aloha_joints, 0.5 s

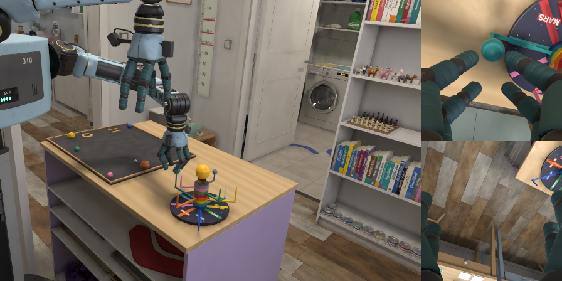R joints 128 4 -124 43 -43 100 121, 563 -93 1218, 0 0 -100, 0 100 0, 112, tips 19 -66 131, 19 66 131, -19 66 131, -19 -66 131. L joints 66 52 -75 96 -105 87 31, 494 257 897, 0 0 -100, 98 -19 0, 24, tips 18 19 131, 19 -21 131, -19 -19 131, -19 19 131. Torso joints 723. Base. Camera 889 -736 1400, -25 90 -35, 95 30 9
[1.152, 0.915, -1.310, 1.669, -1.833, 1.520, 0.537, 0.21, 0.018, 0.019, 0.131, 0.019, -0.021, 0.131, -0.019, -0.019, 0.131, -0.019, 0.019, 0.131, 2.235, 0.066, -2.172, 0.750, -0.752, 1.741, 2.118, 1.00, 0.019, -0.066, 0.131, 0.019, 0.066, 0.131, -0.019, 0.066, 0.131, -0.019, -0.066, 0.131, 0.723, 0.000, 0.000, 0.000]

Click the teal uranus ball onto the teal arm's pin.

[1.159, 0.915, -1.306, 1.670, -1.827, 1.530, 0.536, 0.05, 0.018, 0.010, 0.131, 0.019, -0.011, 0.131, -0.019, -0.010, 0.131, -0.019, 0.011, 0.131, 2.235, 0.067, -2.172, 0.750, -0.752, 1.741, 2.118, 1.00, 0.019, -0.066, 0.131, 0.019, 0.066, 0.131, -0.019, 0.066, 0.131, -0.019, -0.066, 0.131, 0.723, 0.000, 0.000, 0.000]
